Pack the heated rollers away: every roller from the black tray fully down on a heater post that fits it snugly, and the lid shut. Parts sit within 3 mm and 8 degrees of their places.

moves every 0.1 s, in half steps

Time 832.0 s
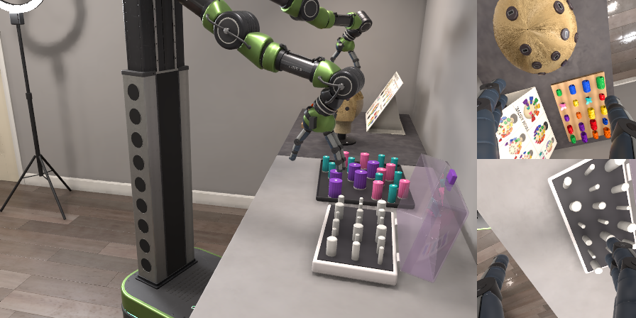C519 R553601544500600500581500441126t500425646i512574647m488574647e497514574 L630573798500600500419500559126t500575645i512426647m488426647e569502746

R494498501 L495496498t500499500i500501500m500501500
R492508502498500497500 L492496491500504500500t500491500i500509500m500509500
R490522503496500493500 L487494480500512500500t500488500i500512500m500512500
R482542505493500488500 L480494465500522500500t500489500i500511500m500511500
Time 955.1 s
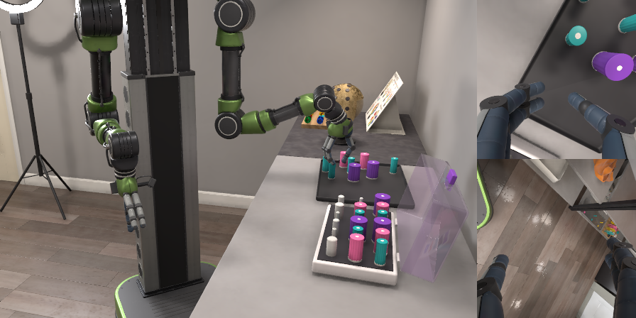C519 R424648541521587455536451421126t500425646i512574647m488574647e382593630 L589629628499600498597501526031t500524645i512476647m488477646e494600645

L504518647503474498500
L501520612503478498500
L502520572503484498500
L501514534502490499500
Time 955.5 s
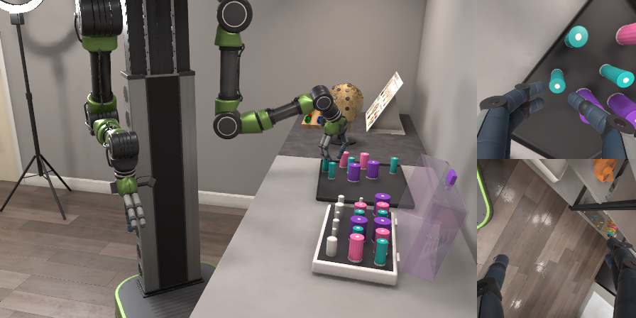C519 R424648541521587455536450421126t500425646i512574647m488574647e382593630 L590633648500600499592500539031t500524645i512476647m488477646e491599645

hold
hold
hold
L500512500
L498526501
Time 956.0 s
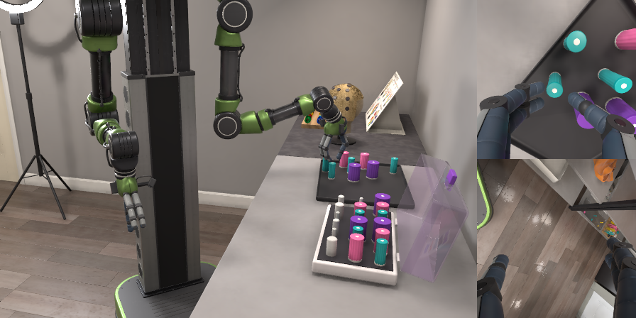C519 R424648541521587455536451421126t500425646i512574647m488574647e382593630 L590634649500600500591500540031t500524645i512476647m488477646e491599644

L498538501
L498540501
L498528501
L498516501
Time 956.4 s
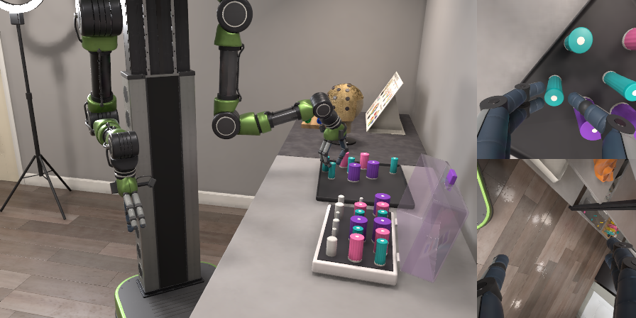C519 R424648541521587455536451421126t500425646i512574647m488574647e382593630 L590640649500600500591500540031t500524645i512476647m488477646e489599645

hold
hold
hold
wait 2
L500500500t500495500i500505500m500504500
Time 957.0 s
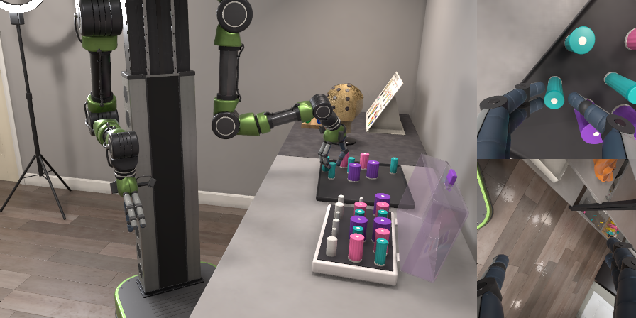C519 R424648541521587455536451421126t500425646i512574647m488574647e382593630 L590640649500600500592500540030t500524645i512476647m488477646e489599645

hold
L500502500i500505500m500504500
Lt500495500i500505500m500504500
Li500505500m500504500
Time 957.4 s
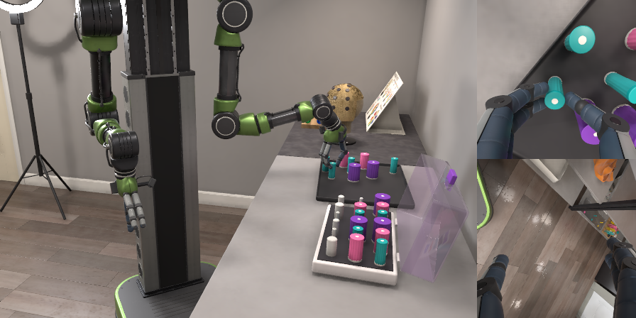C519 R424648541521587455536451421126t500425646i512574647m488574647e382593630 L590641649500600500592500540020t500519645i512482647m488481646e489599645

L498498501t500501500i500502500m500504500
L498490501t500496498i500504498m500502499
L499480494t500491496i500507497m500505498
L500470463502500499500t500486495i500509497m500508497
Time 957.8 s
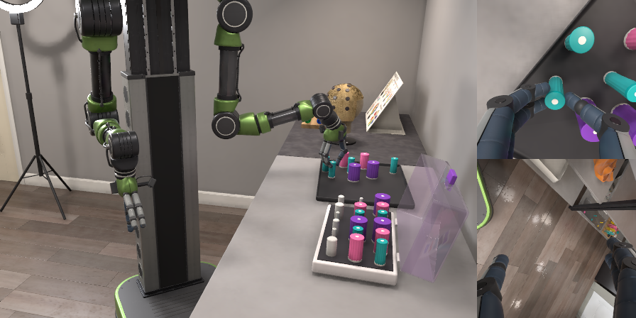C519 R424648541521587455536451421126t500425646i512574647m488574647e382593630 L590639648500600500591500540018t500518645i512483646m488482646e489599645

L501462428i500509497
L501460392m500509497
L501458371501500502500t500489496i500510496
L502458357
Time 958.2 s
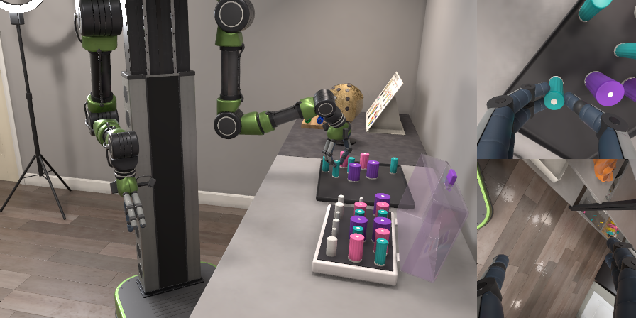C519 R424648541521587455536450421126t500425646i512574647m488574647e382593630 L590633632500600501592499540017t500517644i512483646m488482646e493600645

L503460354
L502462352
L502462352
L502462352
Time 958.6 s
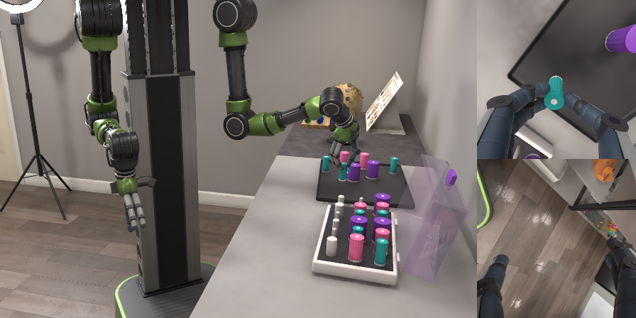C519 R424648541521587455536451421126t500425646i512574647m488574647e382593630 L591627609500600501592500540017t500517644i512483646m488482646e502599642

L504462351
L504464351497500499500
L504464351
L504466351
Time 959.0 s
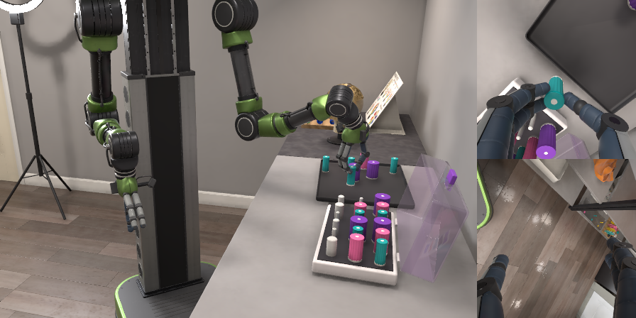C519 R424648541521587455536451421126t500425646i512574647m488574647e382593630 L592621585500600501591499540017t500517644i512483646m488482646e513597631

L503468354
L503472361
L501476375
L502488409
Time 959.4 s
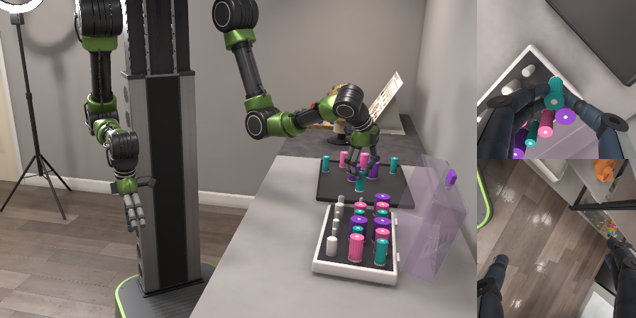C519 R424648540521587455536451421126t500425646i512574647m488574647e382593630 L592617563500600501592499540017t500517644i512483646m488482646e522592617

L500500447
L499504478
hold
hold
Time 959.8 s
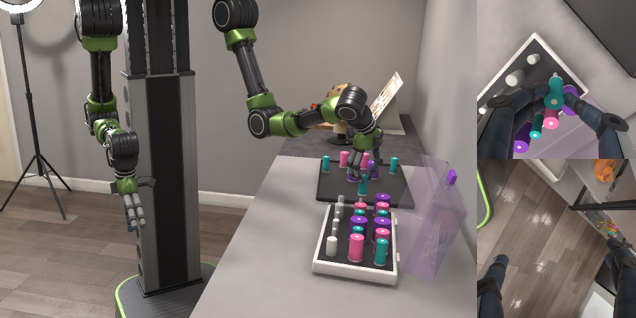C519 R424648541521587455536451421126t500425646i512574647m488574647e382593630 L593618558500600501592500540017t500517644i512483646m488482646e524590613

L498500501
hold
hold
L499498503500498500500
L499498503
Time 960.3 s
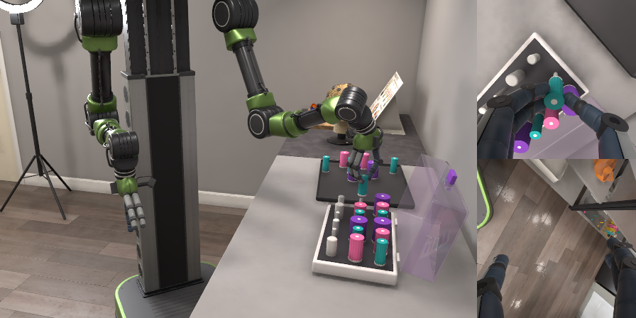C519 R424648541521587455536451421126t500425646i512574647m488574647e382593630 L592618558500600500591500541017t500517644i512483646m488482646e524590613

L498504501
L497510499
L497516499
L497518499
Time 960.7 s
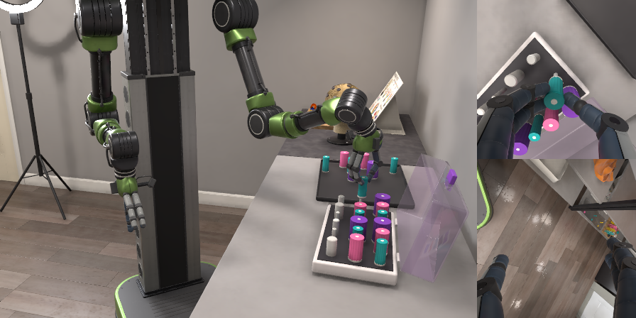C519 R424648541521587455536451421126t500425646i512574647m488574647e382593630 L592620558500600501591500541017t500517644i512483646m488482646e524590613

L499524503496500500500
L500532504494500501500
L499544507492500502500
L499552507492500502500
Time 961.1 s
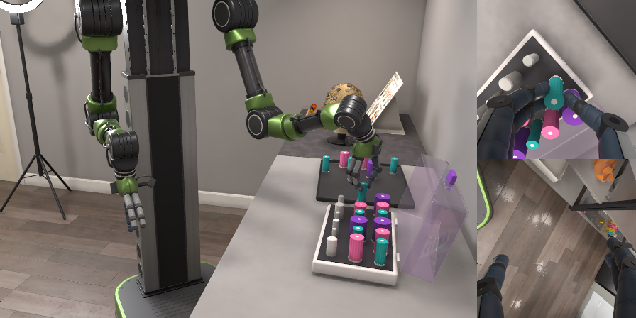C519 R424648541521587455536451421126t500425646i512574647m488574647e382593630 L593625558499600498591502541017t500517644i512483646m488482646e523591615

L498550505
L499540503t500490497i500510497m500510497
L498524501
hold
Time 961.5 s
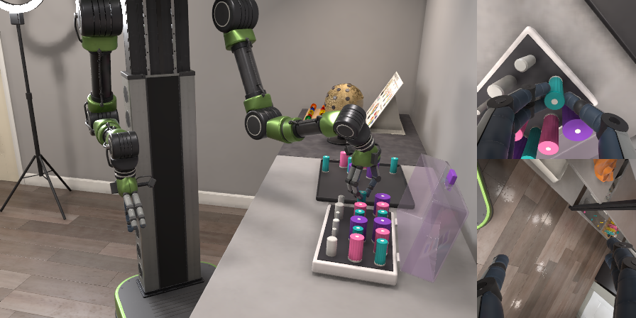C519 R424648541521587455536451421126t500425646i512574647m488574647e382593630 L593632558499600496591503541017t500517645i512484646m488483646e521592617

hold
hold
L499500503t500495498i500505498m500505498
L499498503t500499500i500501500m500501500
L499494503t500502500i500498500m500498500
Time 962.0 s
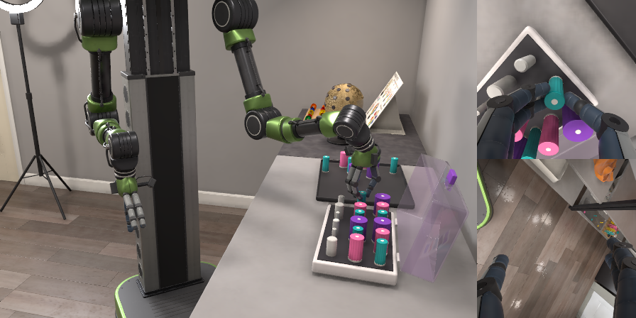C519 R424648541521587455536451421126t500425646i512574647m488574647e382593630 L593632558499600496591503541017t500517645i512483646m488483646e521592617

L498488501t500503500i500497500m500497500
L498472501t500504500i500496500m500496500
L500456504t500508500i500492500m500492500
L504448523498494501500t500513500i500487500m500487500
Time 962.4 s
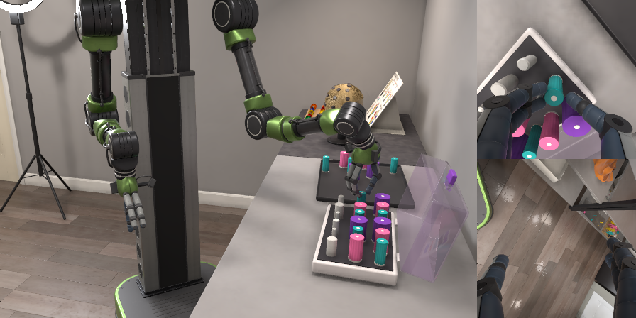C519 R424648541521587455536451421126t500425646i512574647m488574647e382593630 L593629559499600496591503541027t500523645i512478647m488478646e522592617

L511450549498490501500
L523464581500484500500t500507500
L534476607500480500500t500503500
L543490625503478501500i500498500
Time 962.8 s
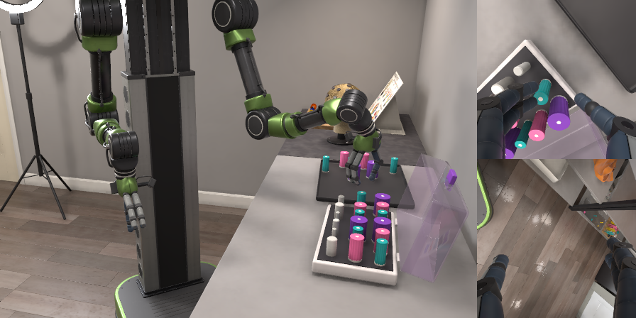C519 R424648541521587455536451421126t500425646i512574647m488574647e382593630 L596622569499600495588503547049t500533645i512468647m488467646e522593620

L548500636503476501500i500499500
L553508640503476501500
L554512642503476501500
L556512641504474500500
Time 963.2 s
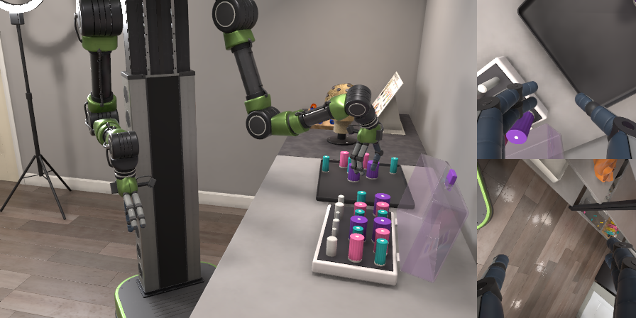C519 R424648541521587455536451421126t500425646i512574647m488574647e382593630 L603623587499600495582504557050t500534645i512467647m488467646e523595627

L554514642504474500500
L554516642504474500500
L554516642504474500500
L556516641504474500500
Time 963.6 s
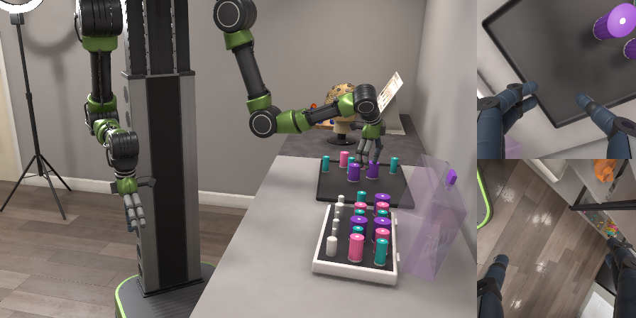C519 R424648541521587455536451421126t500425646i512574647m488574647e382593630 L613626612499600497572503570050t500534645i512467647m488467646e525595633

L556516641503474498500
L556520641503476498500
L555520639503476498500
L551522632503478498500
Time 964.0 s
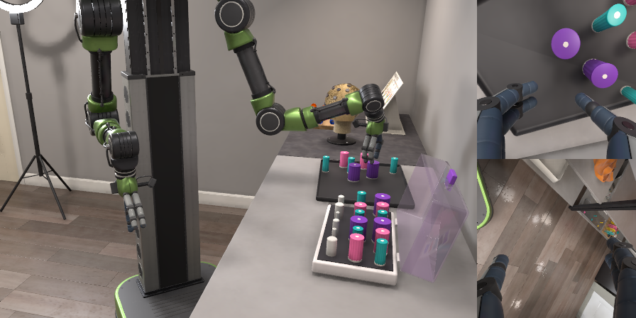C519 R424648541521587455536451421126t500425646i512574647m488574647e382593630 L623629635499600498562502579050t500534645i512467647m488467646e530593638

L545522617503480498500
L532520585503482498500
L518518552503486498500
L506512524
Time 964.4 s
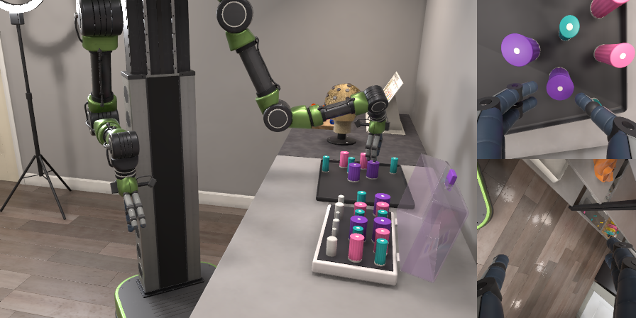C519 R424648541521587455536451421126t500425646i512574647m488574647e382593630 L629633650499600500553501585050t500534645i512467647m488467646e535592641

hold
hold
hold
hold
hold
